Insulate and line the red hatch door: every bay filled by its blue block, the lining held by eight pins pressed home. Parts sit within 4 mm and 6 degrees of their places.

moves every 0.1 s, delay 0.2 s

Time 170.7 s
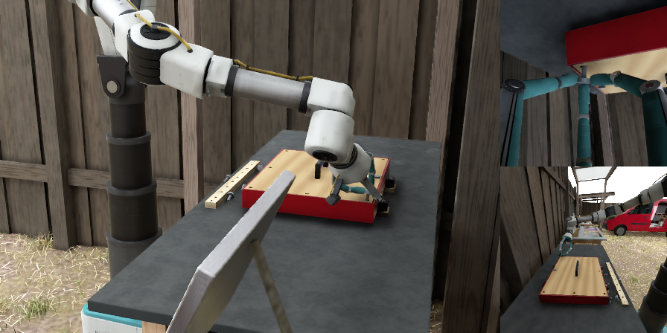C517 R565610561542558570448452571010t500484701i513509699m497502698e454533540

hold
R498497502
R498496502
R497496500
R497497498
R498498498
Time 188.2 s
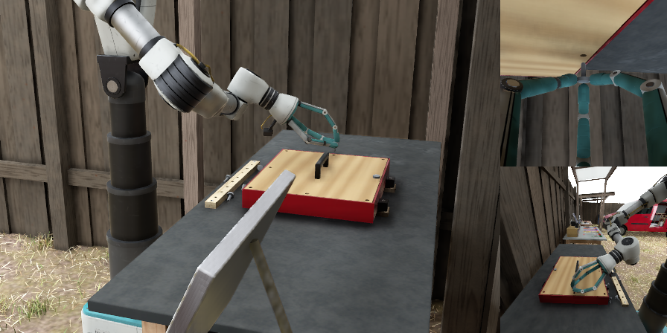C517 R558606650585553499529456585010t500484699i513507699m497502698e464553569

R499506502
R499505501
hold
hold
R500500501
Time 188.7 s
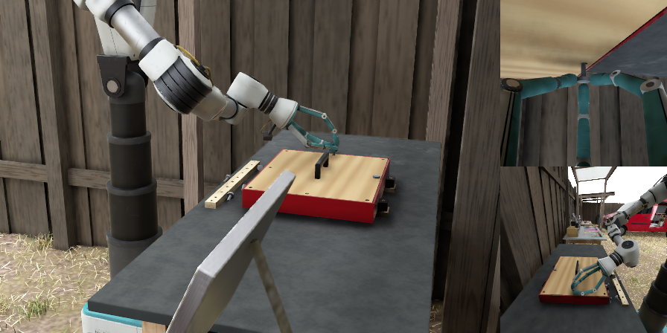C517 R558609650585553499528457586010t500484699i513507699m497502698e463554570

hold
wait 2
R499500502t500501500i500500501
R499501502499500501500t500501501i500501502
R500502501499500502500
R500502501500500504500t500502500i498499501
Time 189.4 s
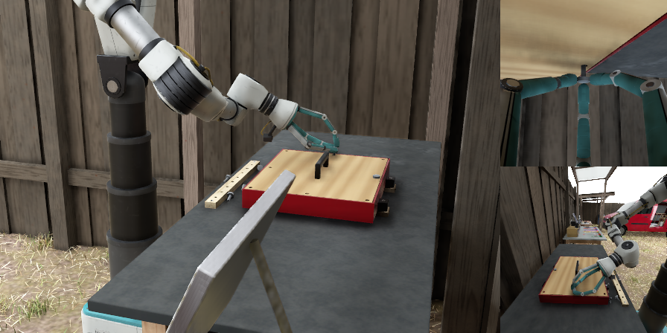C517 R558610650585553499528457586011t500484699i514508700m497502698e463555570

Ri497497499
Rt500501499i497495498
Rt500501498i497494496
Ri500494496
Rt500502498i501493496
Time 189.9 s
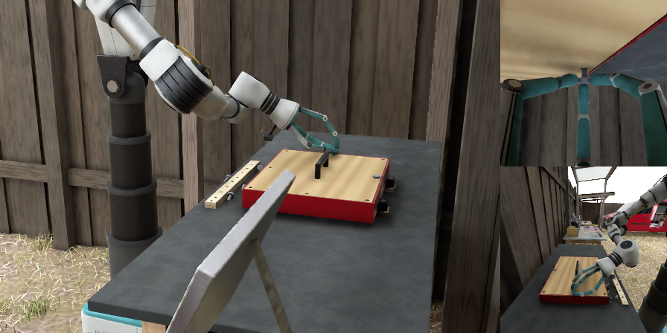C517 R558611650583556499529458586010t500484700i512508700m497502698e464554570

Ri501494498
R499503501t500503500i500495500m499501500
R499508501e501500500
R499510501
R499509501
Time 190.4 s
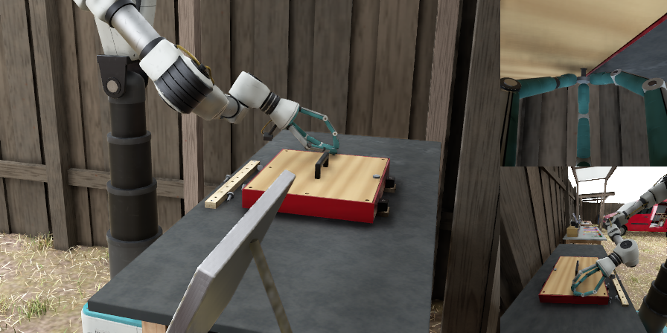C517 R558611651583556499529458586011t500484699i514507698m497502697e464554570

R499506501
hold
Rt500499501i500500503m501498501
Ri499500503m502497500
Ri499499502
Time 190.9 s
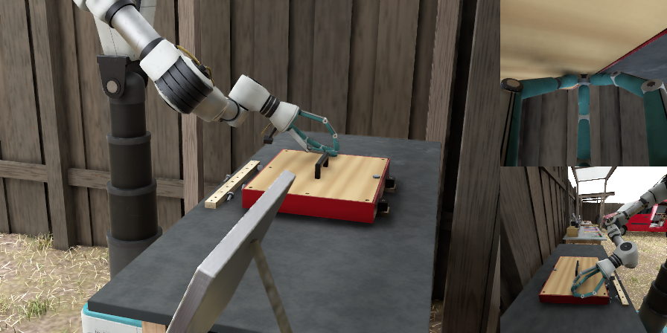C517 R558613650583555499529458586011t500485699i514508698m496503698e464554570

Rt500499500i500498498m500499499
R500502501i501499497m499501499
R500497501500500503500t500498500i502499498
R501490501500500507500t500496500i503500499m498501500
R504484500500500521500t500496500i503500500m497501500e509491502
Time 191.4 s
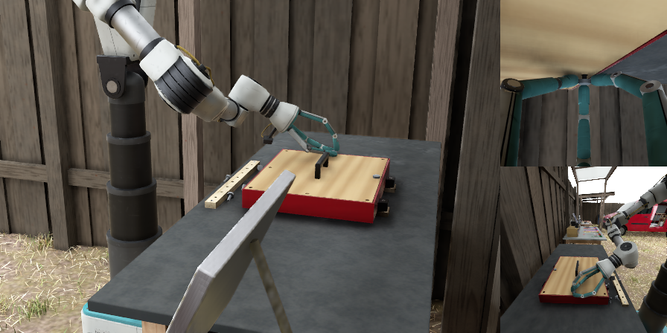C517 R558613650583555499529458586012t500486699i514510699m496503698e464554570

R507480500500501536500t500495500i504502500m494503500e514493514
R509481502500500549500t500497500i504502500m490506501e526488529
R508483504501499555500m490505501
R508484506502498556500i500500501m494503501
R507484506503498553500i498499501m497501501
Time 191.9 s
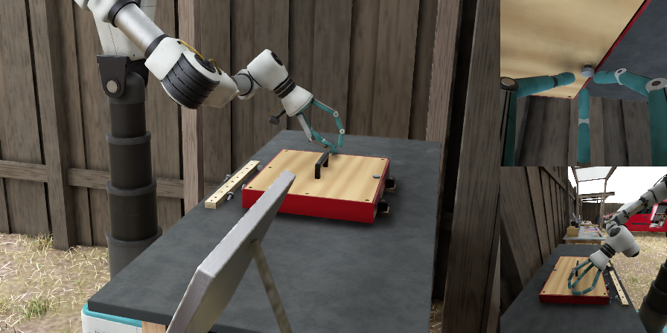C517 R560609649556583497544474586027t500479699i520512699m487508698e472549577

R503486507503499540500e541455547
R499490507502499524500i499499500e525469530
R497494504
hold
hold
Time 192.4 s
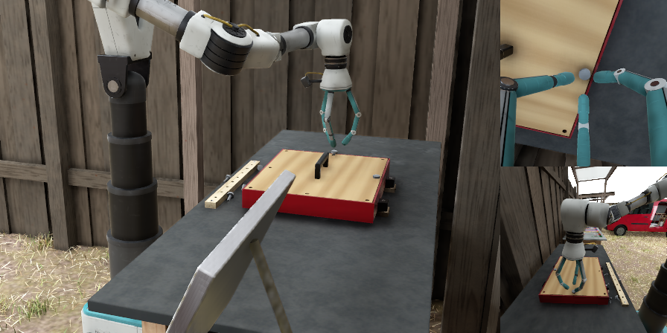C517 R559606651502600500551500586029t500479699i519511700m482510699e487535593

hold
R499501501t500503501i496497500m504498500
R498503501t500509501i491495500m509495500
R498505501t500511500i490494500m509495500
R499506501t500509497i488493496m511494496
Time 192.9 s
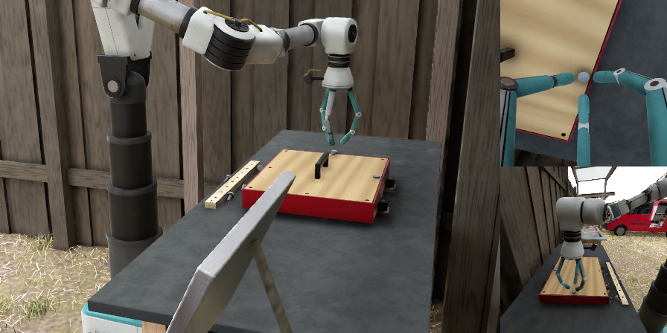C517 R558606651500600500550500586024t500481700i516509700m485509700e487534593

R500506501t500502500i498499500m501499500
R500506501t500505499i493496498m506496498
R500507501t500515494i482490492m518490492
R499507501t500501500i498499500m501500500
R499507501t500497502i503502502m497502502
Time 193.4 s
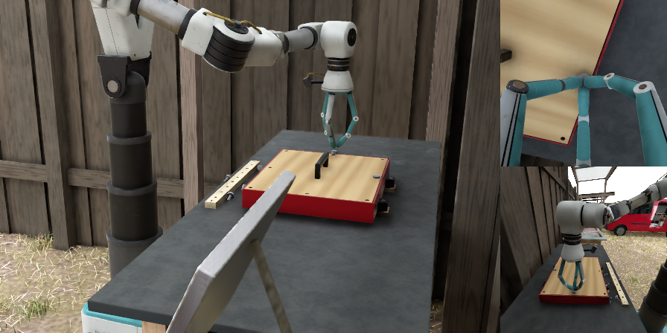C517 R558609650500600500550500586000t500494698i504502698m495502698e486536593

R499507501
R499510501
R498514501
R499519500i502502501
R499523499
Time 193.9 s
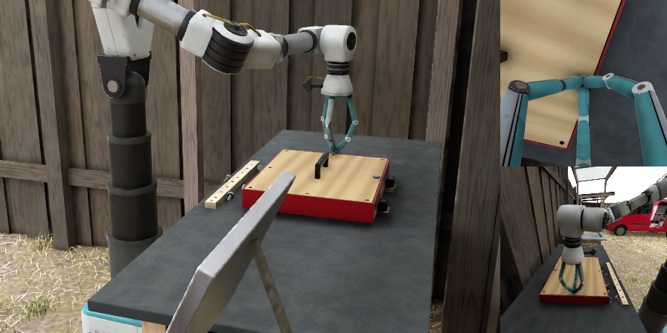C517 R558611651500600500550500586003t500491700i506503699m493504700e486537594

R499522499i502503503
R498517500t500501500i503504504m500501500
R499510500i505504504m502500500
R499503500t500505498i500501501m507497497
R499502500t500507497i498499500m509495496
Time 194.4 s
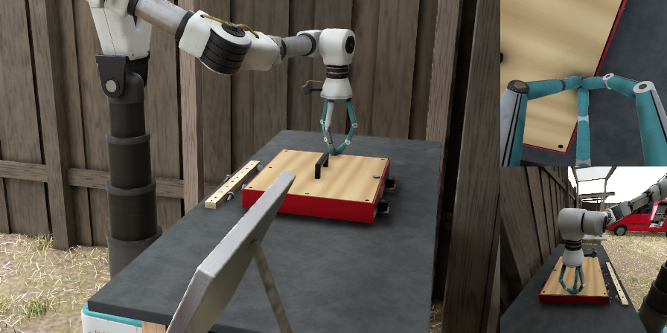C517 R558613651501600500550500586002t500491699i504502696m492504699e486537595

hold
Rt500507497i496498499m510494496
Rt500508498i495497499m511493496
Rt500509497i493496498m513492495
Rt500510497i493496498m514491494
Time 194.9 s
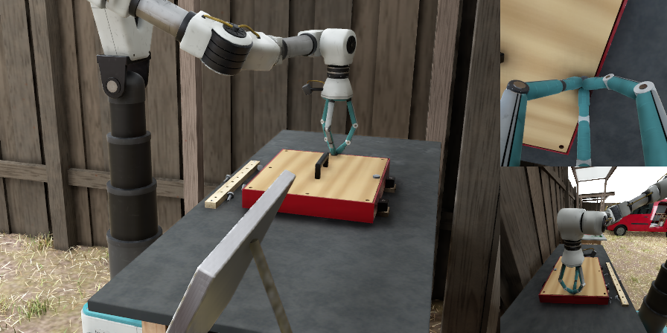C517 R558613650500600500551500586001t500492698i504502696m493505699e486537594

R497497501t500508497i495497498m512492495
R495488501t500500499i503502501m503498498
R490479500500501500500t500491501i512507503m493503500
R483474498t500487502i514508503m489506501
R475477496500502499500t500490501
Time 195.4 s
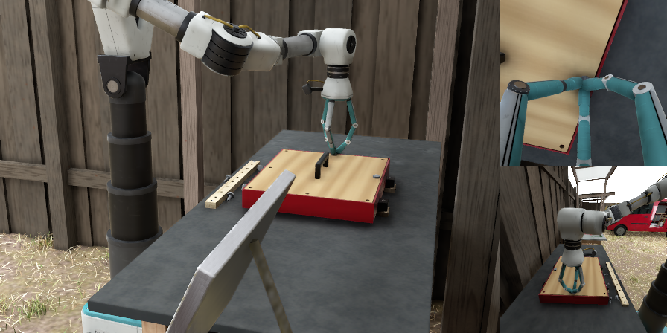C517 R558612650500600500551500586001t500492698i505503697m494504698e485537593

R466484494499504498500
R452491491499508497500e479515464
R437495488498511496500e470522457
R424498485498514494500e462526454
R416499484498516493500e462518450
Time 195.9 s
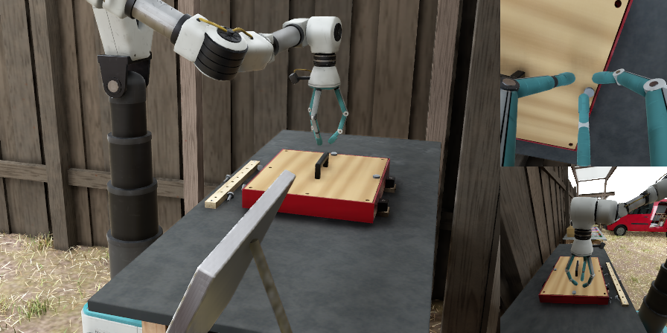C517 R543604647504600499557499582027t500480699i517510699m483510700e479541580

R418500485499516494500e464511453
R427500487499514495500e473500459
R441505490500511496500e478498468
R456511493500509497500e481501477
R469520496500507497500
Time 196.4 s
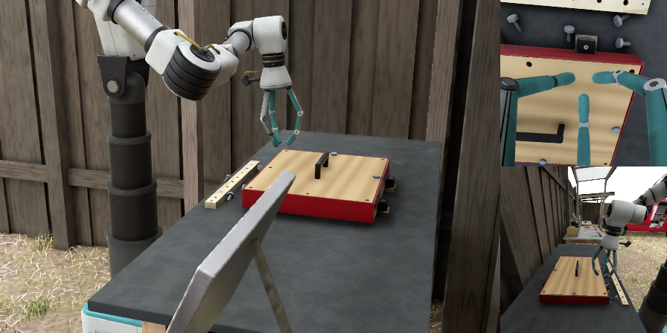C517 R515605641512599496571494570027t500480699i517510699m483510700e466546562

R481529499500506498500
R490535500499505498500
R497535500
R500528501500502499500
R501517501
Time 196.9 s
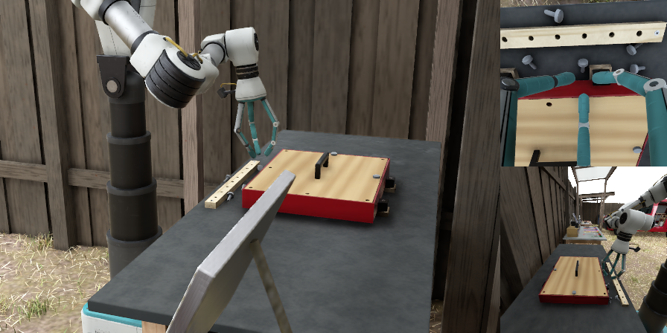C517 R505616639516599494577492563027t500480699i517510699m483510700e459551560

hold
hold
Rm496502501
Rm495503501
Rm513493497
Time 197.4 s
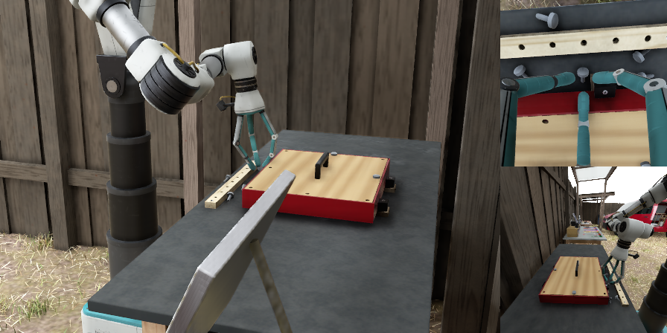C517 R506620639517598494578491562024t500480699i517510699m486507698e458552560

Rm519490492
hold
hold
hold
hold
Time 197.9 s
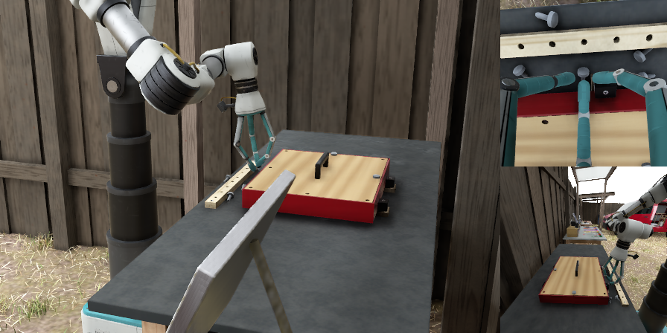C517 R506620639516599494578491562017t500480699i517510699m505498691e458552560

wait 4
Rm515491489
Rm516490489
Rm513492490
Rm507496492
Rm504498493
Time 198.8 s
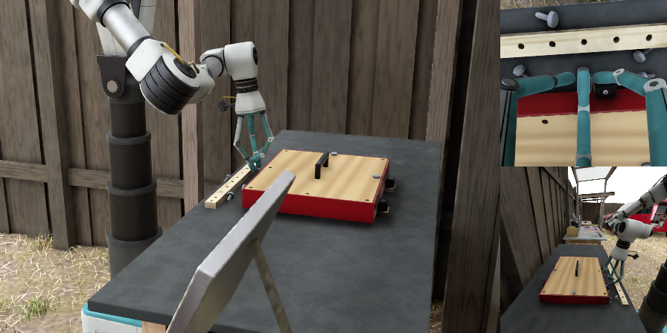C517 R506620639516599494578491562030t500480699i517510699m521488680e458552560

Rm503498493
Rm503498493
Rm503498493
Rm503499493
Rm502499493
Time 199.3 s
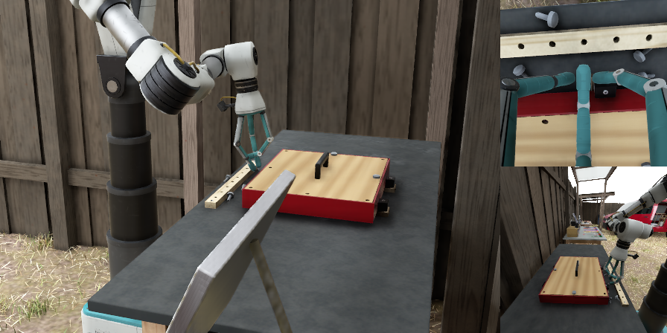C517 R506620639516599494578491562035t500480699i517510699m528484666e458552560

hold
hold
R501506500
R503512499499499500500
R503516498
R503515499
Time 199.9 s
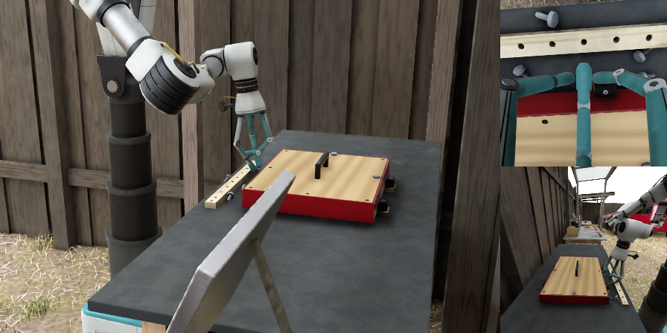C517 R506622638516599494578491562036t500480699i517510699m529483660e458553560

R502514500
R502511500
R501508501
hold
hold
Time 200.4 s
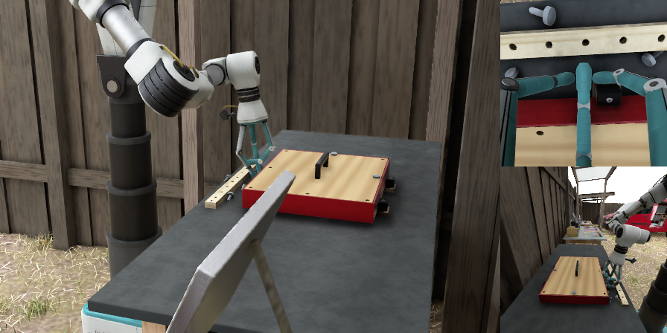C517 R507627638516598493577492563036t500480699i517510699m529483660e457554560

hold
hold
Rt500504500i496497500
hold
Rt500503500
Ri496498500
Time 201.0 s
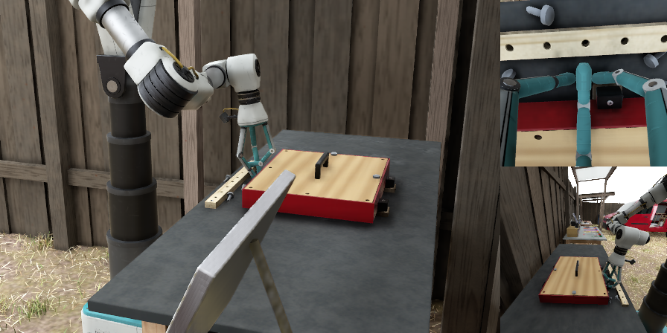C517 R507628638516598494577491563032t500484699i515508700m529483660e457554561

Rt500502500i495498500
Rt500503501
Rt500504500i495498499
Ri495497498
Rt500503498i496497498
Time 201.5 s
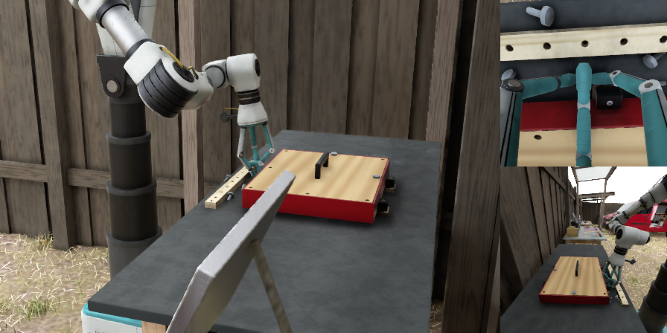C517 R507628638516598494577491563031t500485700i514508700m529483660e457554561

Rt500501498
Rt500500499
Rt500499499
hold
Rt500501500i495496498
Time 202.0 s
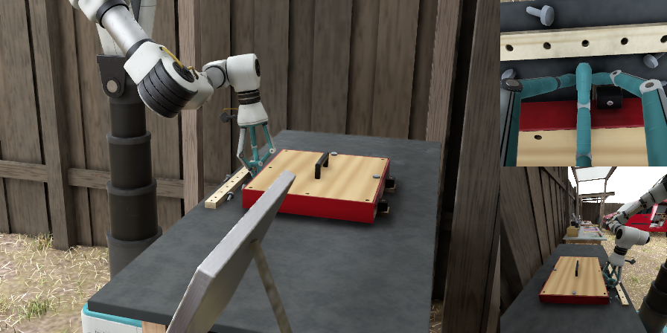C517 R507628638516598494577491563031t500484699i514508700m529483660e457554561

Rt500503501
R499496501i495497498
R498489501t500503501
R497479502t500503500i494498498
R496467502t500504499e508488494
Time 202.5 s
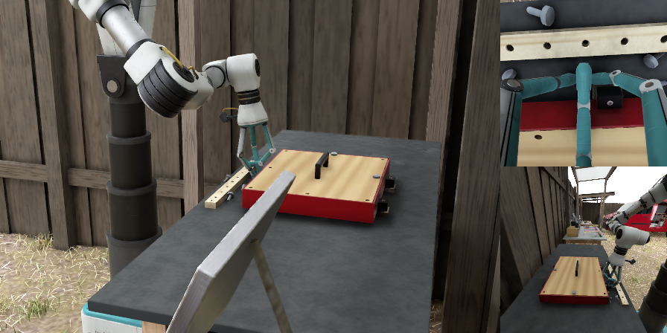C517 R507627638516598494577492563031t500484700i513507699m529483660e457554560

R497460502500501500500t500503498i496497499
R499456502500503500500t500501498i499496500
R504461500500507501500i502494501
R510470498500513501500
R520481494500520501500
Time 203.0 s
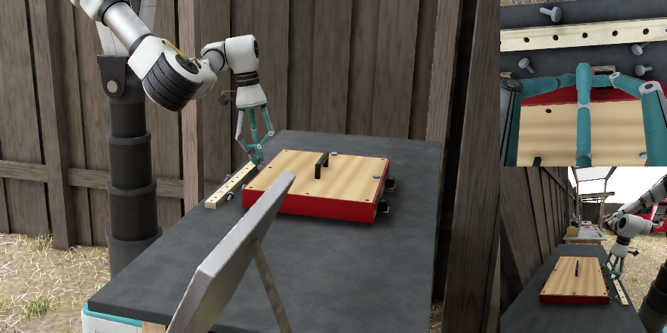C517 R507613638516598493579491561031t500483699i513508700m529483660e460550559

R532492489500528501500e510497510
R544499484500537501500e517489510
R555504481499544500500e521488514
R556504481499541499500e520490516
R547504484499529499500
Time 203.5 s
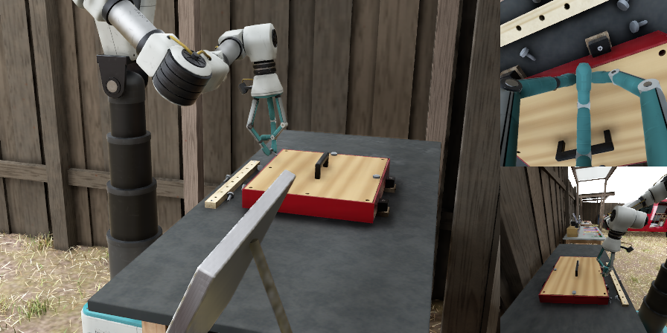C517 R522609632510599487598493518032t500483699i515506701m529483660e466547563

R533504488500516499500
R518505494500507499500
R507506497
R501506500
R500505501
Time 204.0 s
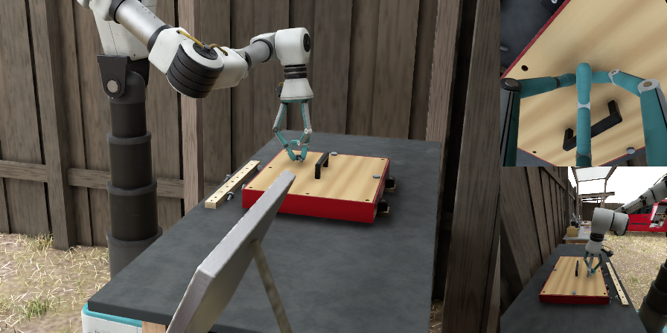C517 R533612628507599485600492498032t500483699i515506701m529483660e470545568

hold
hold
hold
hold
Rt500496500i504502500
Rt500496499
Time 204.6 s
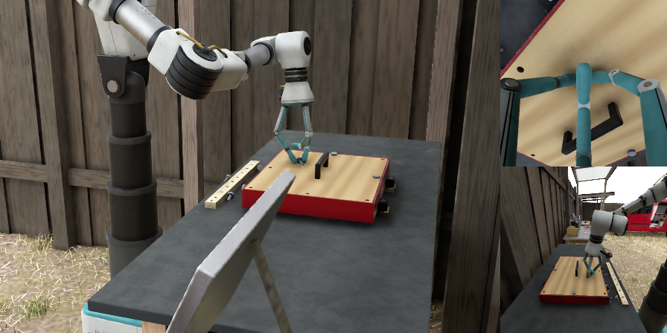C517 R533613628508599485600492499032t500483699i515506701m529483660e470546568

Rt500497499i504502499
Rt500498500i504502500
Rt500499501i503502500
Ri500502500
Ri499502500
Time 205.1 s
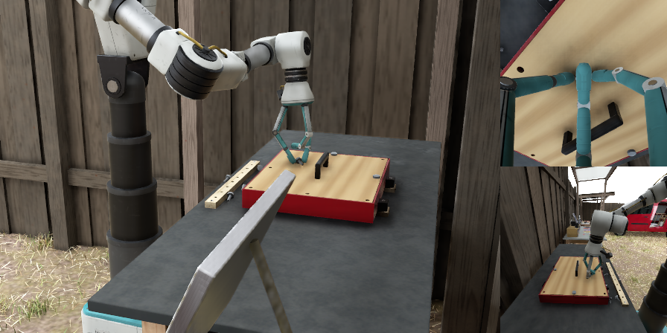C517 R533613628508599485600492499039t500478699i520509700m529483660e470546568

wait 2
R498492503
R498486504499499500500
R497483506498490501500
R496484507497479503500
R496488506495463505500
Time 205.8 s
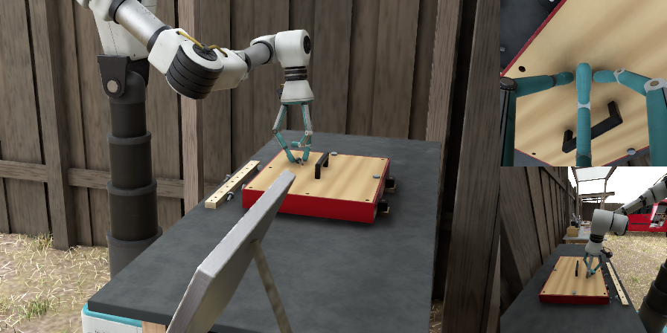C517 R533610628508598485600492501039t500478699i519511700m529483660e470545568

R497492505493451507500t500499500
R497495505491443509500e516471495
R498496505490440510500
R498496505490439511500
R498496505490439511500
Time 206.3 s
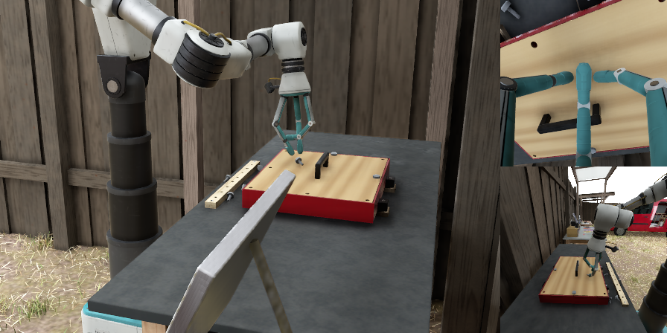C517 R532607630510598481584502554039t500478699i519511700m529483660e476536567

R497496505490439512500
R497497505489439512500
R497498505489439513500
R497498505489439513500e514471505
R497498506488439514500
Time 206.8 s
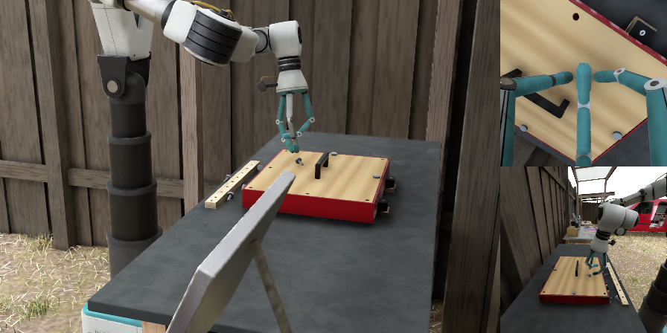C517 R531606631513596476505523597039t500477699i519511700m529483660e481525567

R497498506488440515500
R496498506487440515500
R496498505487440516500
R497499505487440516500
R497500505487442516500
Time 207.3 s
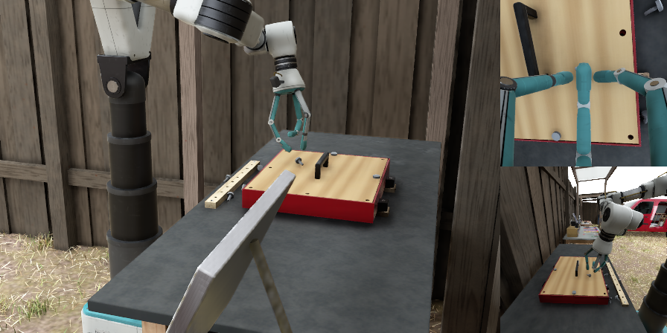C517 R530605633515595472434531569039t500477699i519511700m529483660e487514571

R497503506489451514500
R498505505491463511500
R498506503495477507500
hold
R499501501
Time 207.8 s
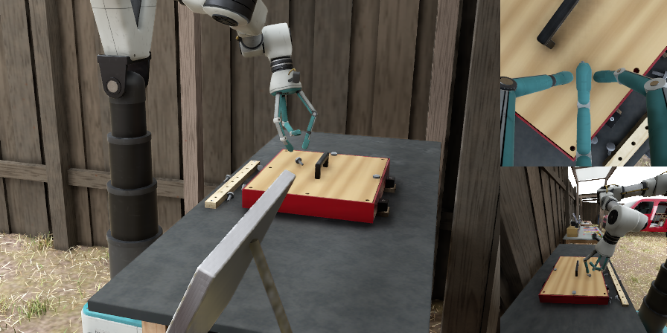C517 R530607634518593469402520503039t500477699i519511700m529483660e490508575

hold
hold
hold
Rm489506512
Rm487507513
Rm489506511
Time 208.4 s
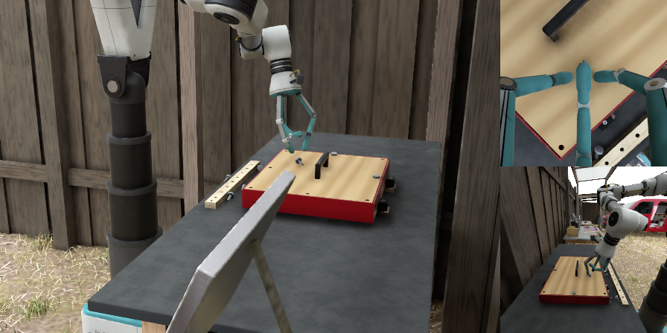C517 R530607634518593469402518499039t500477699i519511700m529484661e490508575

Rm493504508
Rm495503507
Rm496503506
Rm496502506
Rm496502506
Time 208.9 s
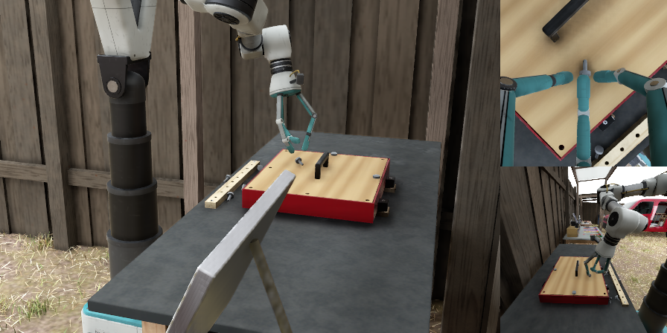C517 R530607634518593469402518499027t500477699i519511700m513493679e490508575

Rm496502506
Rm496503505
Rm495503505
Rm495503505
Rm495502505
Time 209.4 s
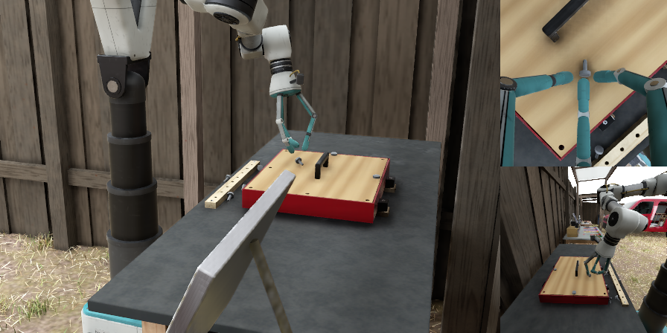C517 R530607634518593469402518499021t500477699i519511700m506497689e490508575

Rm496502505
R499502500m498501502
R499507499499500500500m498502502
R499512498m498502502
R500513498
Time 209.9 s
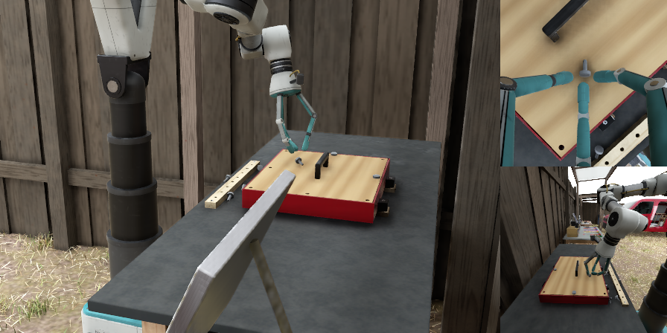C517 R530608634518593469402518499017t500477699i519511700m499500696e490508575

R501513497
R502511497
R501509498
hold
hold
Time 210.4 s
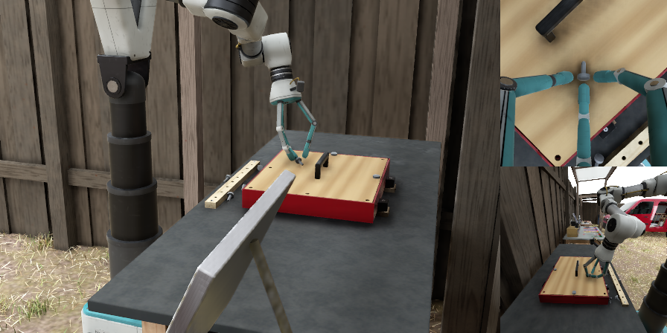C517 R530613632518593468402518499019t500477699i519511700m497502698e489511575

hold
hold
Rt500506500i494497499
hold
Rt500505500i496498500
Rt500502500
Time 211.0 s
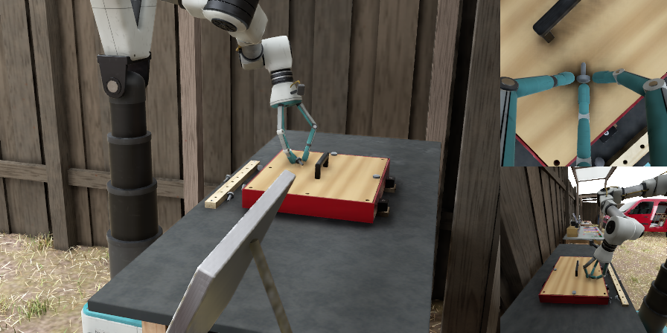C517 R530614632518593468402518499012t500482699i515508699m497502698e489512575

Rt500502500i499499500
Rt500503500i498498499
Rt500504500i497497499
Ri496497499
Ri496496499
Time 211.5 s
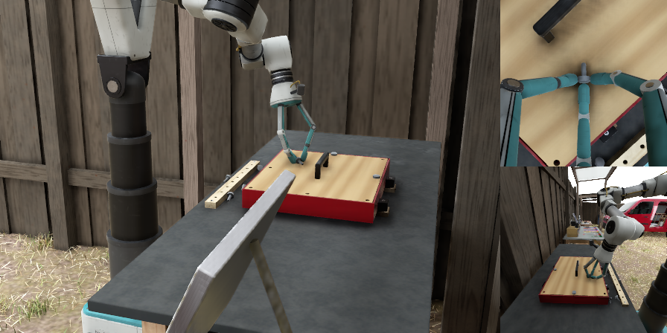C517 R530614632518593468402518499010t500485700i514508700m497502698e489512575

Rt500503499i496495499
Rt500502498
Rt500501498i496494498
hold
hold
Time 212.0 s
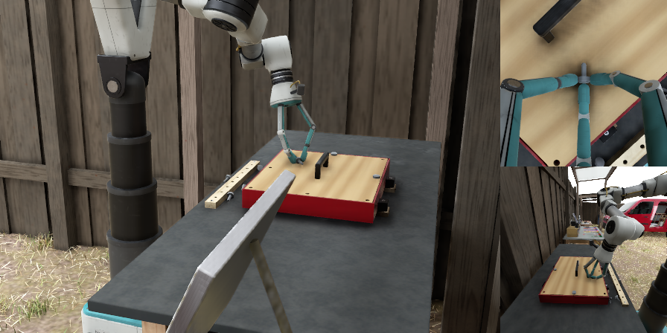C517 R530614632518593468402518499010t500484699i513508700m497502698e489512575

R499493500
R499487497501500500500
R499482490503501500500
R499481482507503500500
R499482469516507499500e471488443
